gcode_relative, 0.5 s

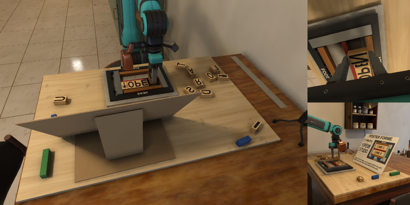R 549 173 86, 0 0 -100, 95 31 0, 47. Camera 1215 202 593, -70 -2 -71, -6 100 3

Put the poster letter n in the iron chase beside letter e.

G91 G1 X-0.6 Y-1.8 Z-8.2 A0.0 B0.0 C0.0 S31.7
